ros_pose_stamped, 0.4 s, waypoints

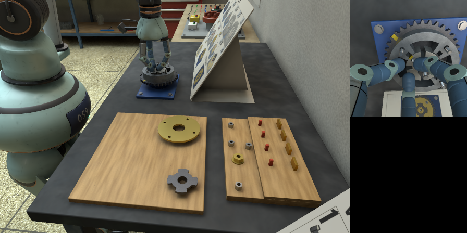R 290 101 945, -1 0 -100, 55 84 -1, 13, tips 0 -14 147, 14 8 147, -12 7 147. Base. Camera 443 -610 1246, -11 82 -57, 99 11 -3
pose: {position: {x: 0.2897, y: 0.1015, z: 0.9449}, orientation: {x: -0.286, y: -0.958, z: 0.003, w: 0.003}}
gripper: {position: 0.0134}
thumb: {thumb_x: 0.0000, thumb_y: -0.0141, thumb_z: 0.1467}
index: {index_x: 0.0136, index_y: 0.0081, index_z: 0.1469}
middle: {middle_x: -0.0121, middle_y: 0.0073, middle_z: 0.1465}
base: {forward: 0.0000, left: 0.0000, turn_left: 0.000}

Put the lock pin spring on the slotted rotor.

pose: {position: {x: 0.2908, y: 0.0982, z: 0.9452}, orientation: {x: -0.286, y: -0.958, z: 0.004, w: 0.002}}
gripper: {position: 0.0105}
thumb: {thumb_x: 0.0000, thumb_y: -0.0141, thumb_z: 0.1462}
index: {index_x: 0.0106, index_y: 0.0060, index_z: 0.1459}
middle: {middle_x: -0.0123, middle_y: 0.0075, middle_z: 0.1466}
base: {forward: 0.0001, left: 0.0000, turn_left: 0.000}
